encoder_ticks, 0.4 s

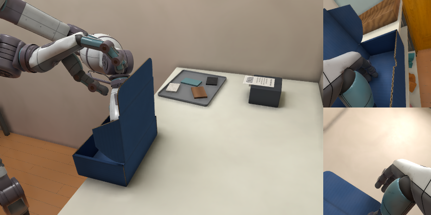R joints 135 -13 -128 110 1 -78 138, 601 380 1106, 64 45 -62, 50 37 78, 64, tips 22 16 153, 30 100 155, 6 100 155. L joints -2 49 16 118 64 -62 -21, 498 447 822, 1 0 -100, -87 49 -1, 91, tips 21 -1 153, 30 -113 155, 5 -113 154. Torso joints 496. Base. Camera 1113 106 1370, -65 54 -53, 66 75 -5
3582,1904,589,3304,2065,1164,3615,64,22,16,153,30,100,155,6,100,155,2031,2606,2231,3385,2776,1345,1806,91,21,-1,153,30,-113,155,5,-113,154,496,0,0,2048

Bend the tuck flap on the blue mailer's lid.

3421,1905,626,3207,1991,1079,3515,64,22,15,153,30,100,155,6,101,155,2031,2600,2220,3371,2776,1354,1792,89,22,-4,153,29,-112,155,5,-113,155,496,0,0,2048
